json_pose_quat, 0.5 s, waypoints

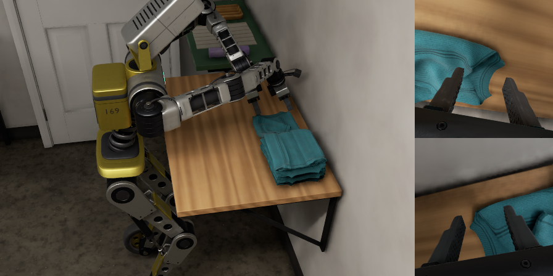R 607 115 71, 44 4 -90, 0 -100 -5, 52. L 476 111 72, 33 4 -94, 0 100 4, 52. Base. Camera 24 -1400 1186, 13 76 -63, 99 -17 0
{"right": {"position": [0.607, 0.115, 0.071], "rotation": [0.023, -0.974, 0.005, -0.224], "gripper": 0.052}, "left": {"position": [0.476, 0.111, 0.072], "rotation": [0.170, 0.004, 0.985, 0.022], "gripper": 0.052}, "base": [0.000, 0.000, 0.000]}

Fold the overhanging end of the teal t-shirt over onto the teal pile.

{"right": {"position": [0.606, 0.121, 0.055], "rotation": [0.005, -0.974, -0.002, -0.227], "gripper": 0.055}, "left": {"position": [0.475, 0.114, 0.054], "rotation": [0.167, 0.001, 0.986, 0.002]}}
